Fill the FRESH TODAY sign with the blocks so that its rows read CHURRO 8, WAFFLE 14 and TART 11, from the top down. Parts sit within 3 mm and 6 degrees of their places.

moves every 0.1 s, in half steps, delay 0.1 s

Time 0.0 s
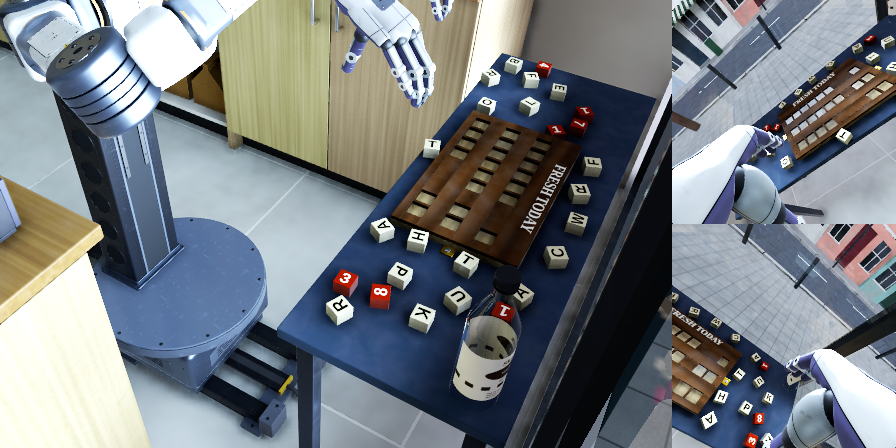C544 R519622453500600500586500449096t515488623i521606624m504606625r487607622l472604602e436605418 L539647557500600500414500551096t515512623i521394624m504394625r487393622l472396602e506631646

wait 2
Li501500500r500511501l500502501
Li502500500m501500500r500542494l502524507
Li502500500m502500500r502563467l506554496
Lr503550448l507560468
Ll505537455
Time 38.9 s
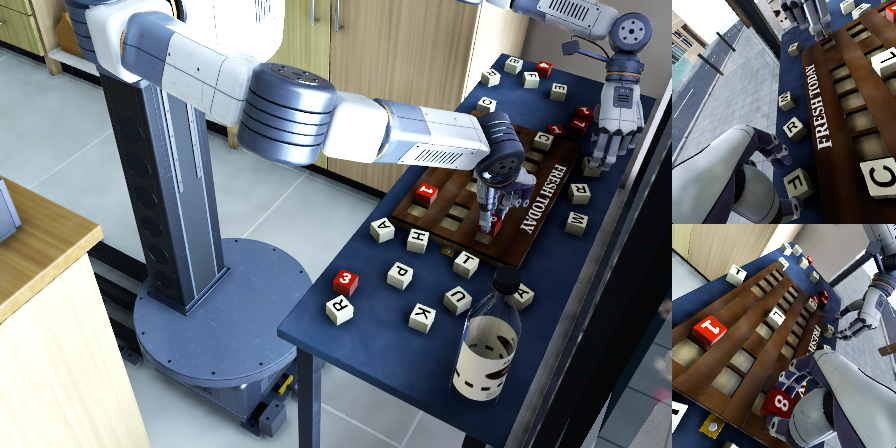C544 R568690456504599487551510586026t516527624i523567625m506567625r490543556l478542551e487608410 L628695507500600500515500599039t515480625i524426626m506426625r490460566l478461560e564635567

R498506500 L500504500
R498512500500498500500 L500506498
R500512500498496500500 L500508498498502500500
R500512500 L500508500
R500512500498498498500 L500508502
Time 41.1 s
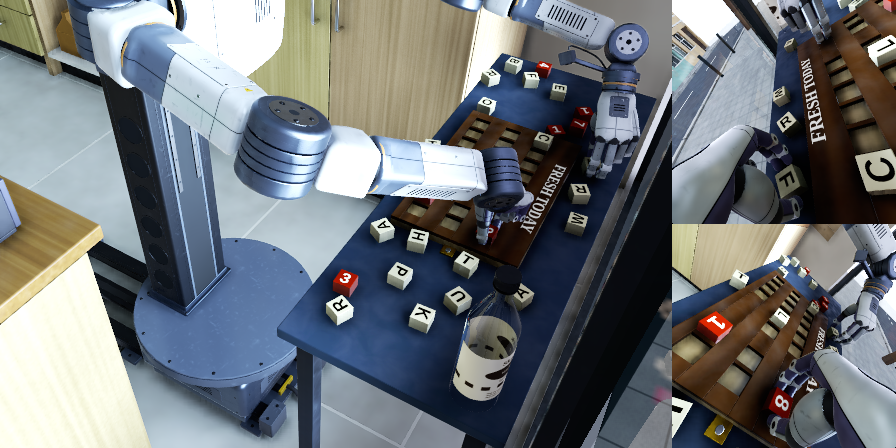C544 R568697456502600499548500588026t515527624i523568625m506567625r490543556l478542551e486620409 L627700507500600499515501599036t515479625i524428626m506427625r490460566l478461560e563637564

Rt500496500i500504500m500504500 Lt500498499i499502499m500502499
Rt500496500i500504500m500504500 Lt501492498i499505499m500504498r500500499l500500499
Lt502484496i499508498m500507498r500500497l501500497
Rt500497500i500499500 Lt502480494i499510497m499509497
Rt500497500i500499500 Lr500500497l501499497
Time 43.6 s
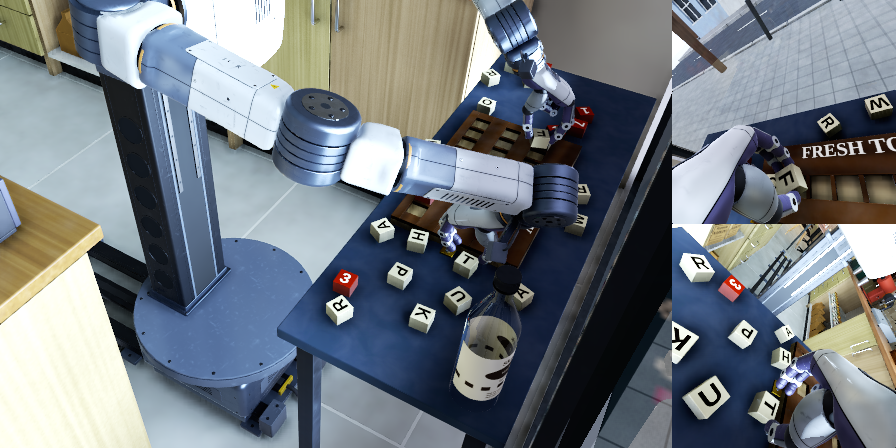C544 R557694441513598517421500561039t515520624i524573625m506573625r490540566l479539560e496626423 L599686511495600493400494497026t515474624i524433625m506433625r489457556l478458551e558633596

L447508507498404504500
L447512507498408504500e509526443
L453516506498418504500e512504451
L463514505498434502500e515484462
L475512503500456502500e511486475
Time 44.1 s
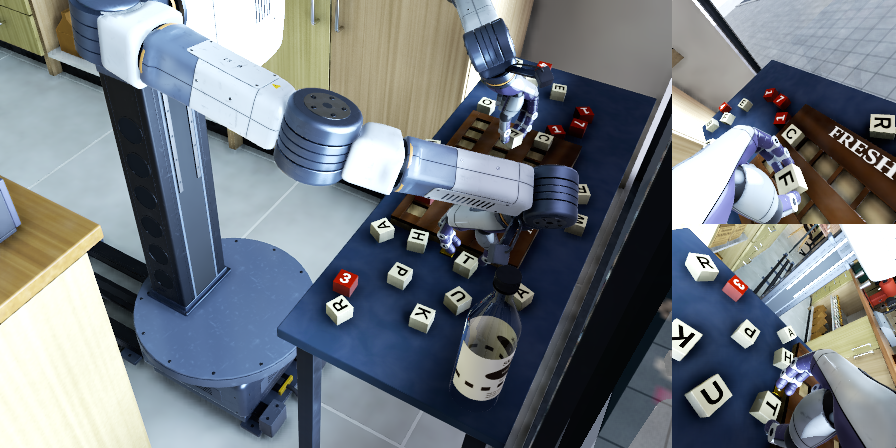C544 R557694441513598517420500561039t515520624i524573625m506573625r490540566l479539560e496626424 L586688513501599487431491428026t514474624i524433625m506433625r489457556l478458551e560639583

L486508502500476502500e506492485
L494504501500490502500
hold
hold
L500502500502498500500
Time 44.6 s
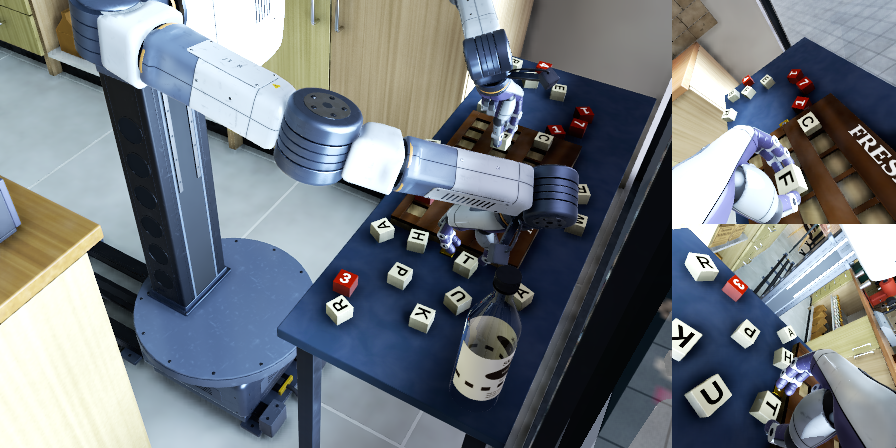C544 R557694441513598517420500561039t515520624i524573625m506573625r490540566l479539560e496626424 L583690514503599487449490415026t514474624i524433625m506433625r489457556l478458551e561637580

L500508498
L498512498504496499500e503496488
L498512500506496499500e504496486
L498512500506494497500e506492485
L498514500506494499500e504496486
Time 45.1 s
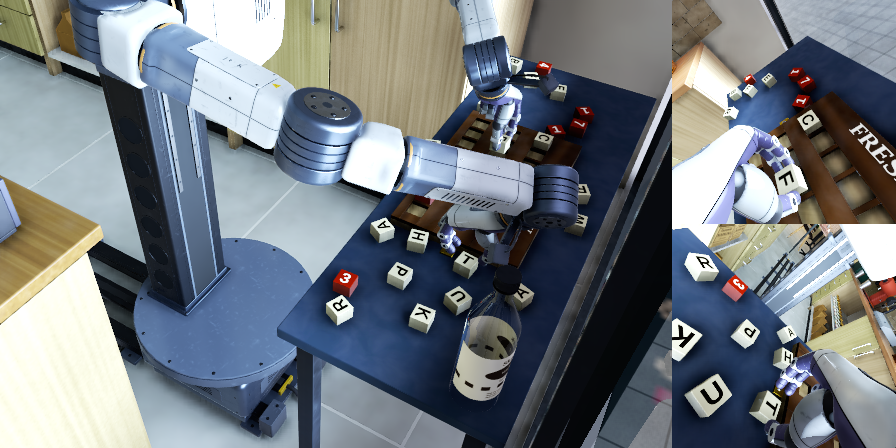C544 R557694441513598517420500561039t515520624i524573625m506573625r490540566l479539560e496626424 L582691513504599489451493413026t514474624i524433625m506433625r489457556l478458551e562637578

L500512500
L500510500
L500512502
L499506506t502486497
L499504506504500500500
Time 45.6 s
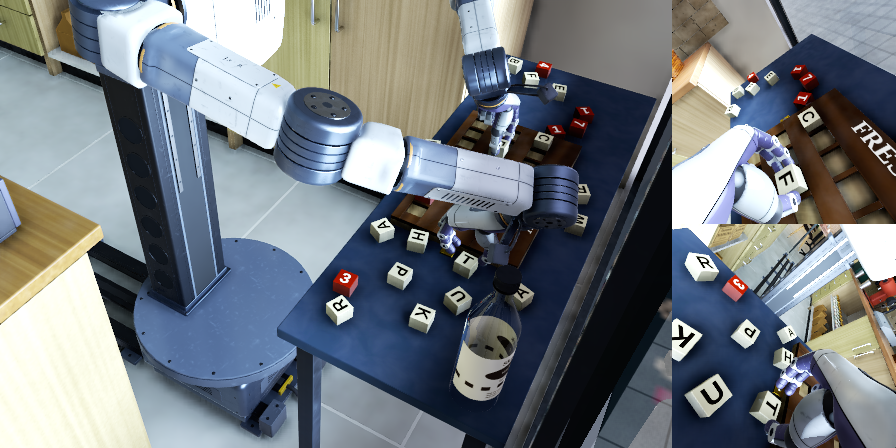C544 R557694441513598517420500561039t515520624i524573625m506573625r490540566l479539560e496626424 L582695514505600492453496412026t514474624i524433625m506433625r489457556l478458551e562637576

L500504500512500503500e506492481
L500508496520500504500e511482461
L501510494518500504500e511478459
L503510494514500504500e508482467
L502508496508500503500t502487497i499506499
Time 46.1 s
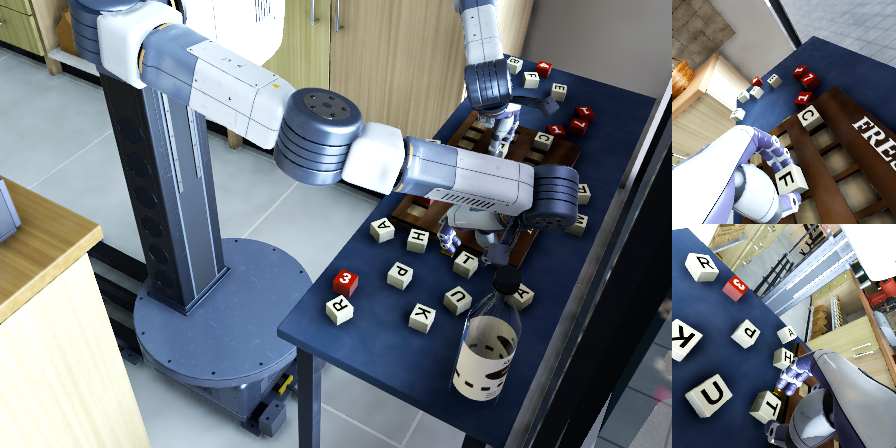C544 R557694441513598517420500561039t515520624i524573625m506573625r490540566l479539560e496626424 L582696514503600502453503412026t515474624i524434625m506433625r489457556l478458551e563634571

hold
Li499506499m500505498
L500502500t502488497
hold
Lt501494499i499503499m500503499
Lt500501500i500501500m500501500
Lt500502500i500498500m500498500
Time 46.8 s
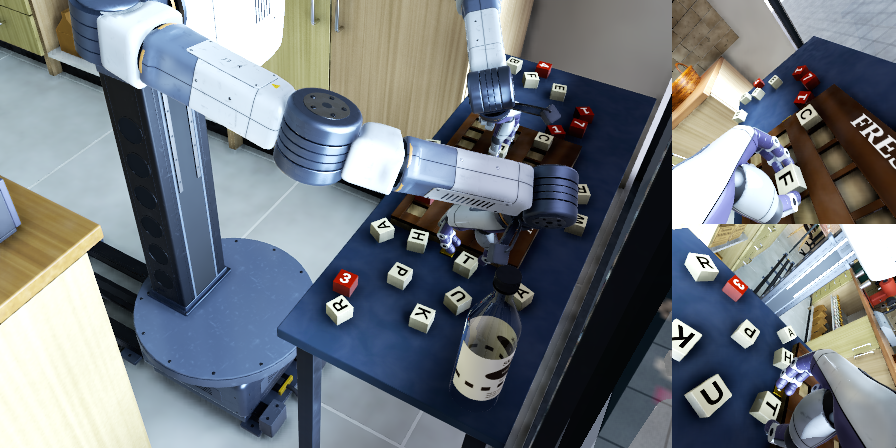C544 R557694441513598517420500561039t515520624i524573625m506573625r490540566l479539560e496626424 L582697514502600505453506412027t515474624i524433625m507432625r489457556l478458551e564633568

Lt500504500i500496500m500496500
Lt500505500i500493500m500494500r500501502l500501501
Li500495500m500496500r501503503l500501503
Li500498500r500502506
Lr500501504l501501506
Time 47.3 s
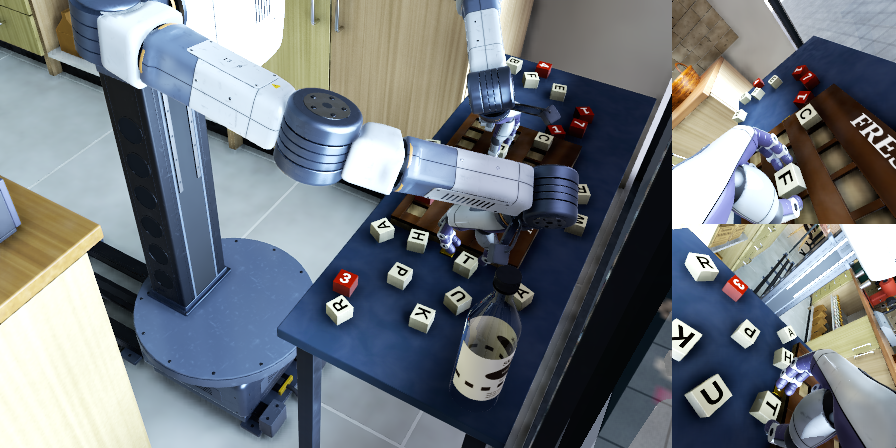C544 R557694441513598517420500561039t515520624i524573625m506573625r490540566l479539560e496626424 L582697514502600505453506412039t514480624i524426626m507426625r490460558l478459553e564633568

L500494500t501500500r500500503
L500484500r500500502l500500503e504484500
L500472498t500499500r500500502l500500502e506472499
L503460494500504500500r500500502e508462499
L510460483500516500500r500500502e509454489
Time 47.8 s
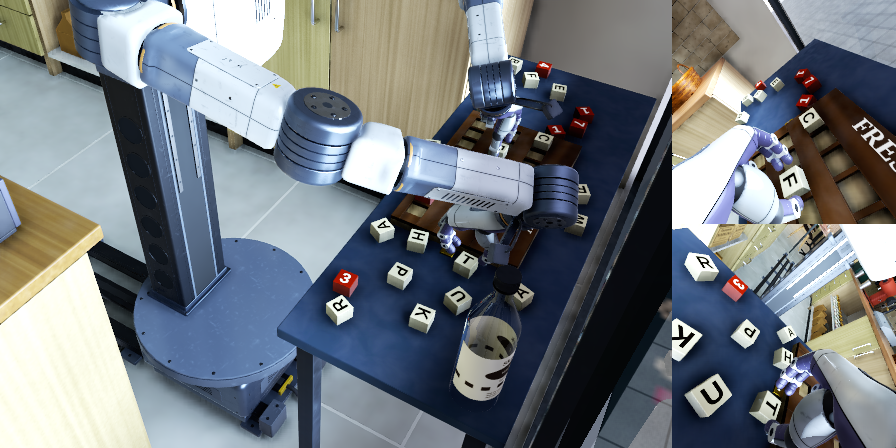C544 R557694441513598517420500561039t515520624i524573625m506573625r490540566l479539560e496626424 L582693513502600505453506412038t515480624i524427626m507426625r490460564l478460559e565630568

L520466466498532500500r500500502l501501501e510442481
L536478442498554502500e509432473
L548488419498574502500e506442467
L558496405498590502500e503462474
L561502399498596504500e500494482
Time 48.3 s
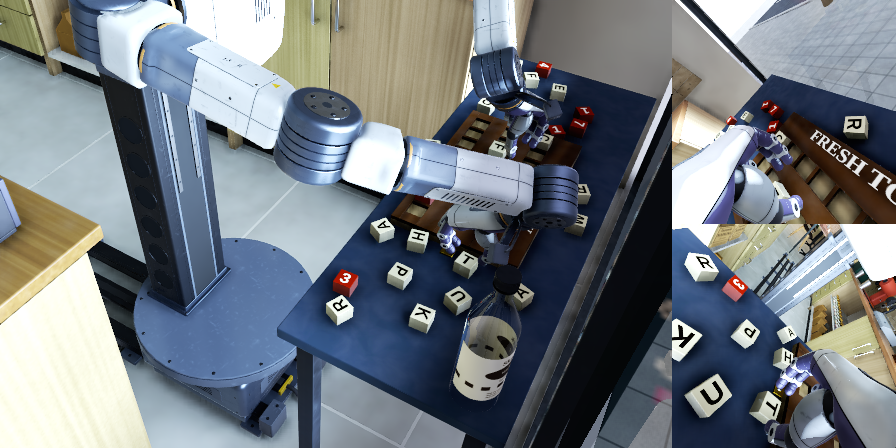C544 R557694441513598517420500561039t515520624i524573625m506573625r490540566l479539560e496626424 L590687500503600503421504439038t515480624i524427626m507426625r490460566l479461560e567616563

L563508397498598504500e500504488
L566518393498600504500e498506482
L561528403498594502500
L553530414498582502500
L540530435498562502500
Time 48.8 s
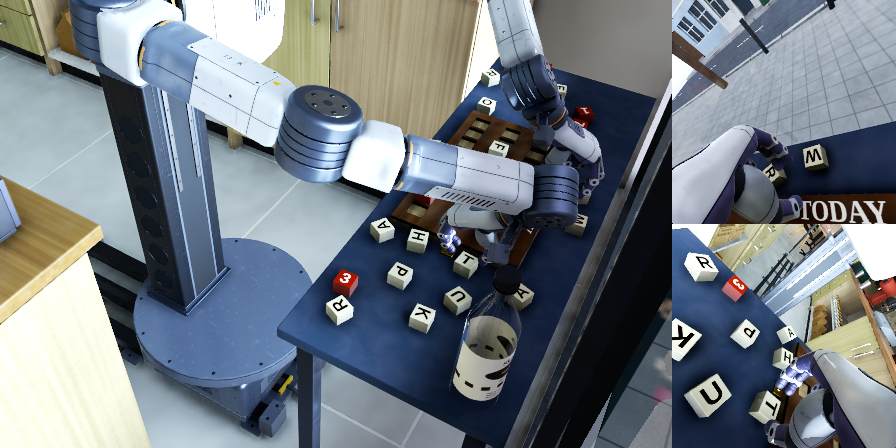C544 R557694441513598517420500561039t515520624i524573625m506573625r490540566l479539560e496626424 L605690475501600501401500517038t515480624i524427626m507426625r490460566l479461560e566616557

L526524457496540500500
L515516478496522500500
hold
hold
hold
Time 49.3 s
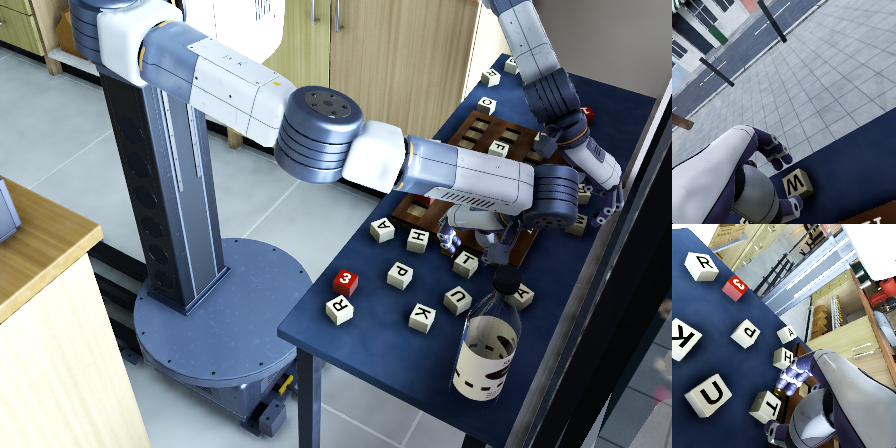C544 R557694441513598517420500561039t515520624i524573625m506573625r490540566l479539560e496626424 L610695467500600500409500542038t515480624i524427626m507426625r490460566l479461560e566620553

hold
L500502500
L500506500
L500510500
L500512500
L500514500
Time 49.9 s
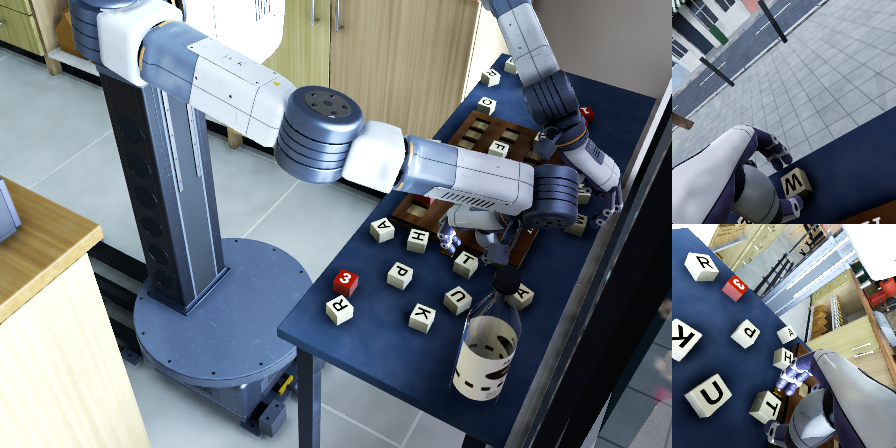C544 R557694441513598517420500561039t515520624i524573625m506573625r490540566l479539560e496626424 L610696467500600500409500542038t515480624i524427626m507426625r490460566l479461560e566621553

L500514500
L500514500
L502512500
L500510502
L500508502
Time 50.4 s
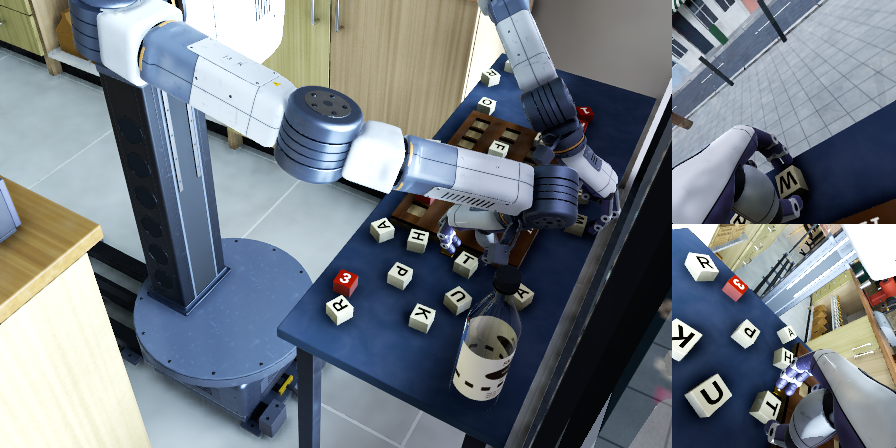C544 R557694441513598517420500561039t515520624i524573625m506573625r490540566l479539560e496626424 L610699467500600500409500542038t515480624i524427626m507426625r490460566l479461560e565623553

hold
hold
hold
Lt500495500i500506500m500505500
hold
Lt500495500i500506500m500505500
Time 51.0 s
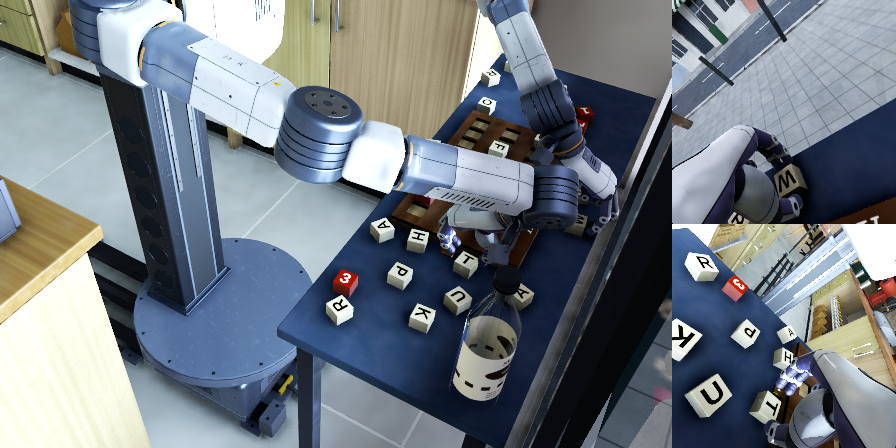C544 R557694441513598517420500561039t515520624i524573625m506573625r490540566l479539560e496626424 L610700467500600500409500542033t515477624i524430626m507429625r490460566l479461560e565623553

Lt500499500i500501500m500502500
Lt501493498i499504499m499503499r500499499l500500499
Lt501486496i499507498m499506498r500500497l500500497
Lt502481494i499510497m499508497l501500497
Li499510497r500500497
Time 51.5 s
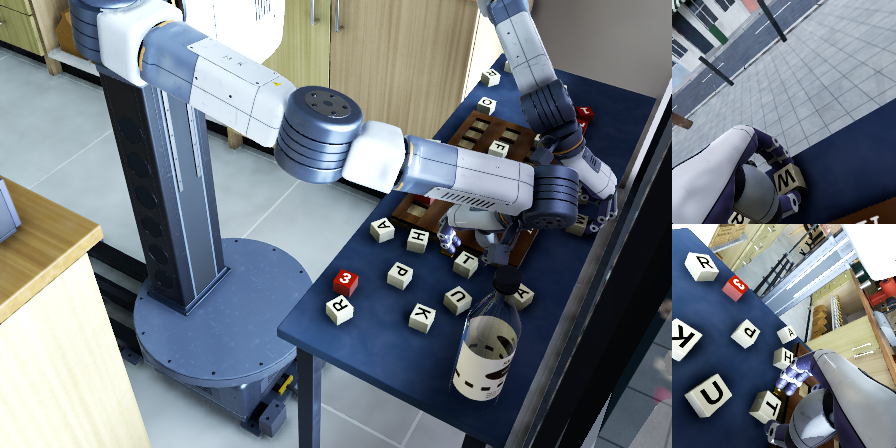C544 R557694441513598517420500561039t515520624i524573625m506573625r490540566l479539560e496626424 L610700467500600500409500542026t515473624i524433625m506432625r490460564l479461558e565623553

L500494500t502482495i499511497m500509497r500500497l501499497
L500480500e504482500
L500462500502502500500r500500497l500500498
L500446502502504500500r500499497l500500498
L497440508500514500500
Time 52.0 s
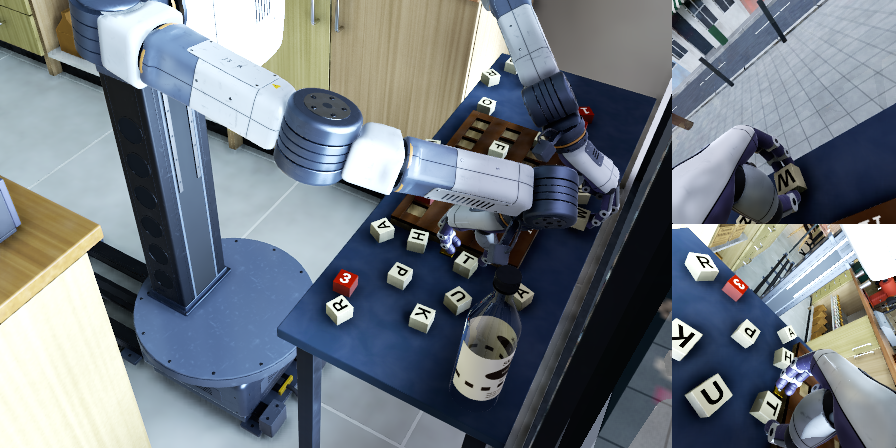C544 R557694441513598517420500561039t515520624i524573625m506573625r490540566l479539560e496626424 L610695467500600501409500542025t515473624i524433625m506433625r490460560l479461554e566620553

L494450517500528500500t501483495m500508497r500499498l500499498
L492466533502546502500
R500500500 L488484545504566502500e501484569
Re500500500 L485494553504576500500t502484496i498510498r500499499l500499499e497482572
L485500553502578498500e496490564
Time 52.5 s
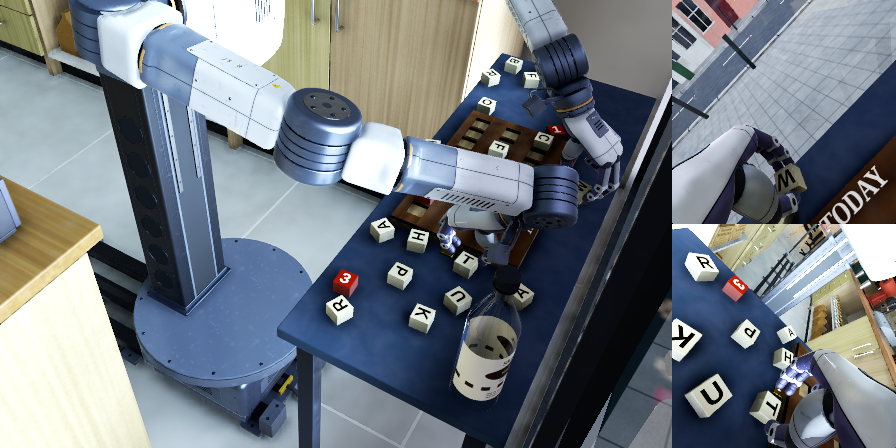C544 R557694441513598517420500561039t515520624i524573625m506573625r490540566l479539560e496626424 L608686474500600502431498572025t515473624i524433625m507433625r490459557l479460552e567615565

L484500550502574500500
L486500551502574500500i499509497m499507498r499499499l500499499
L486500551502576500500t502485496i499508497m499506498e493524537
L483502552502580498500e492524529
L483500556502586496500i499508498r500499500e493524521
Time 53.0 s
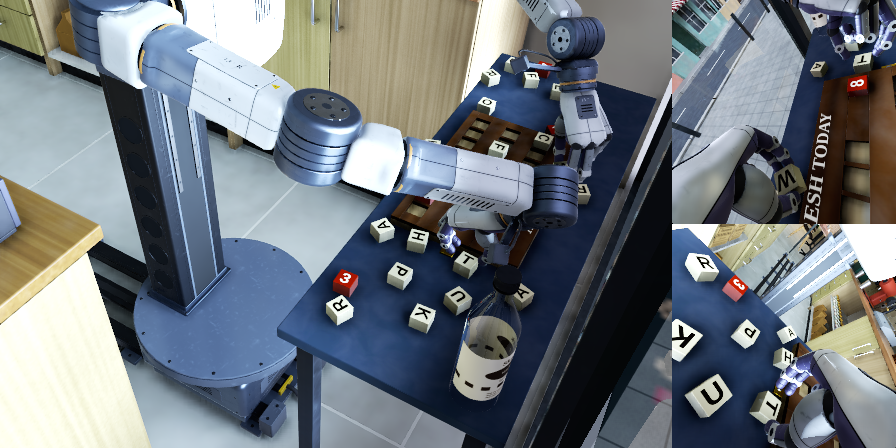C544 R557694441513598517420500561039t515520624i524573625m506573625r490540566l479539560e496626424 L604686487503600504488497599026t515474624i524433625m506433625r490458556l478458551e565616578

L480500560502590496500t502484496i499509498m500507498e494524513
L480502560502592498500t502483496e498522498
L482502560502590498500e501512490
L482502562500592496500
L480500562500592496500t501485496
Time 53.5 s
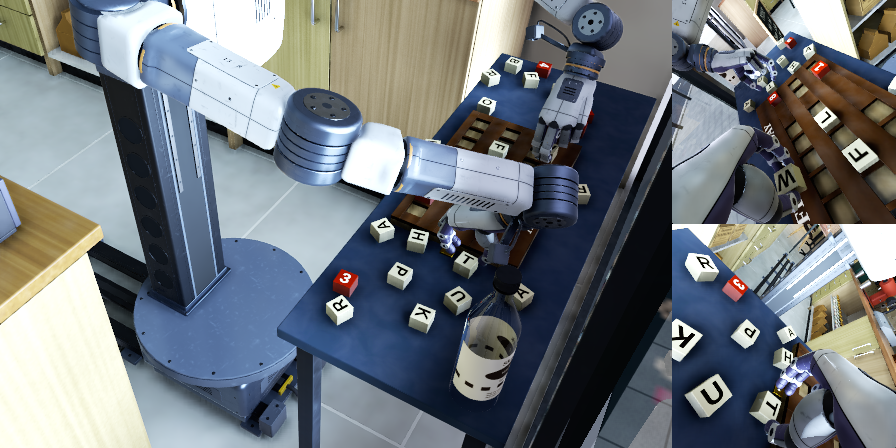C544 R557694441513598517420500561039t515520624i524573625m506573625r490540566l479539560e496626424 L600686501508600501559495580025t515473624i524433625m507432625r490457556l478458551e565621581

L480500562500592496500t501486497i498509498m499507498
L482502562502592496500t501487497i498508498m499506498e504492484
L484504563500590496500t501488497
L482504562500590496500i499507498m500505498
L482512564500590496500t501489497m500504498
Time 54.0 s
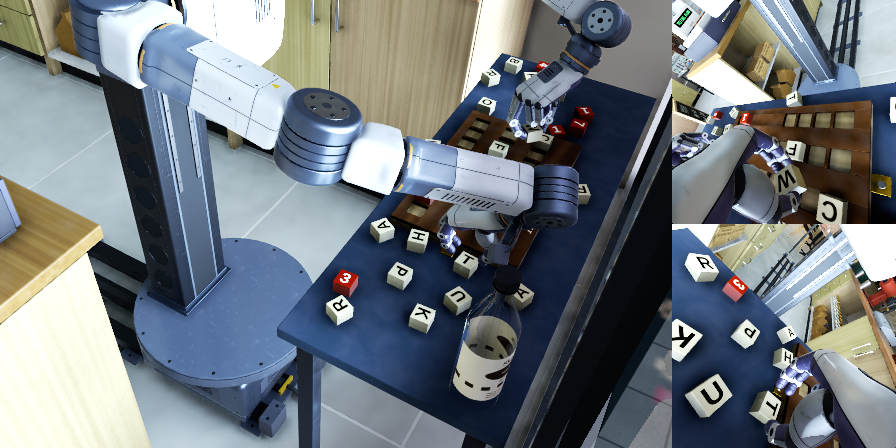C544 R557694441513598517420500561039t515520624i524573625m506573625r490540566l479539560e496626424 L596686516509599492599492516026t515474624i523433626m506433625r490457556l478458551e565621579

L485514559500586498500i500506498e499496506
L487518553500576498500e499492510
L491516539500558498500t501486496i499507498m500505498
L493512525500536498500t502484496i499509498m500507498
L497506512500520500500t502483496i499510498
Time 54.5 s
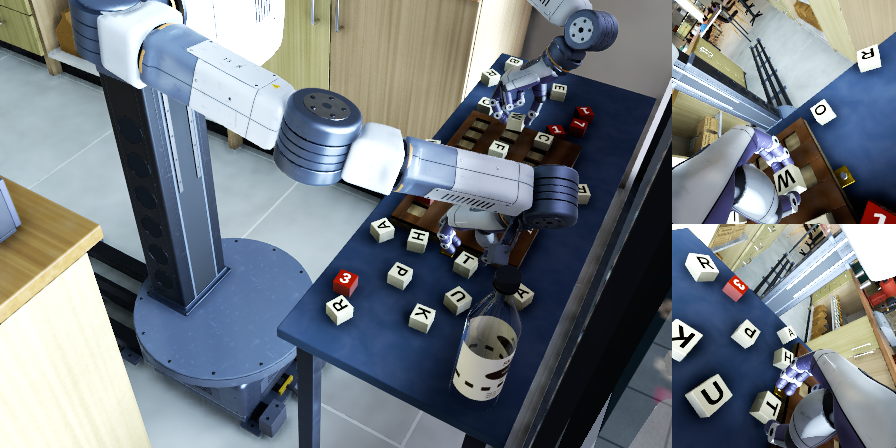C544 R557694441513598517420500561039t515520624i524573625m506573625r490540566l479539560e496626424 L592690529504599486589490455026t514474624i524433625m506433625r490457556l478458551e564620582

Lt502482495m500508497
L500502500
Lt502484496m500507498
Lt501485496i499509497
Lt501486497i499508498m500506499
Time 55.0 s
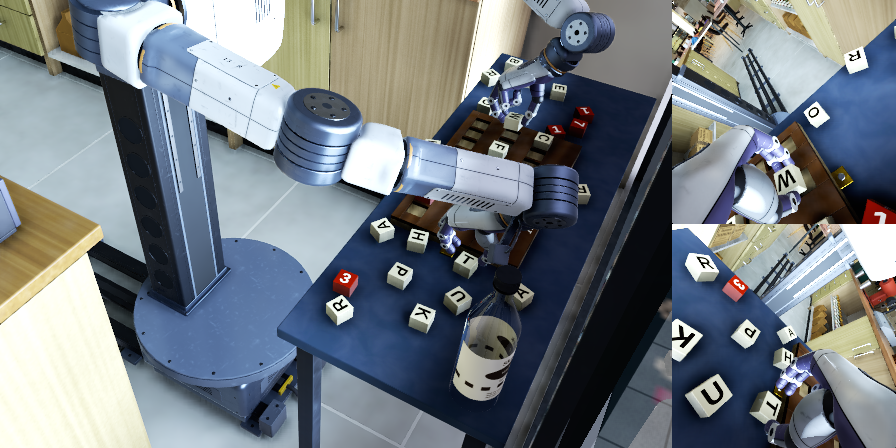C544 R557694441513598517420500561039t515520624i524573625m506573625r490540566l479539560e496626424 L592690530503599486586490450025t515474624i524434626m507433625r490457556l478458551e564620583

R500504500 L502504500502498500500t501487497
R500506500 L502510500502496500500i498507498
R500508500 L502514500502496498500t502488497m499505498
R500508500 L500512500502496498500t502489497i499506498
R500508500 L500512502502496498500m499504498
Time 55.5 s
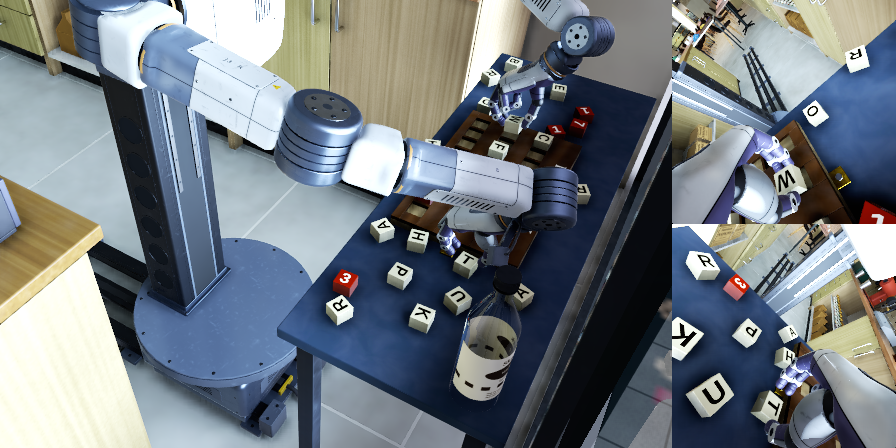C544 R557695441513598517420500561039t515520624i524573625m506573625r490540566l479539560e496627424 L592692530504599488587490452026t514474624i523434625m506433625r490457556l478458551e564621582

R500510500 L500512502
R500512500 L500514502t501486497i499508498m500506498
R500512500 L500512502t502483496i499509498m500507498
R500510500 L500506504i499510498
R500508500 L499502506502500500500i499509498
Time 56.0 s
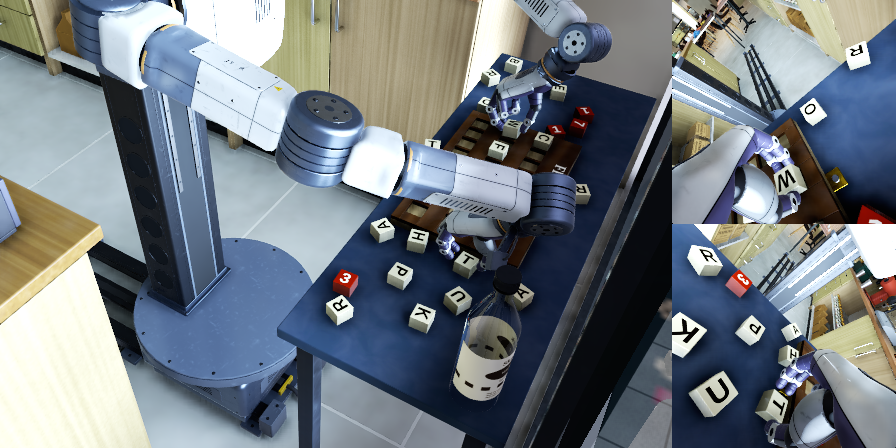C544 R557698441513598517420500561039t515520624i524573625m506573625r490540566l479539560e497628425 L592695530505599489588490453026t515474624i524433625m506433625r490457556l478458551e564622582

R500506500 L500502502512500503500t501485496
R500506500 L500506496519500506500t501487497i499508498m500506498
L503508492519500506500t502488497i499507498m500505498
R500504500 L503510492516500504500
Lt501489497
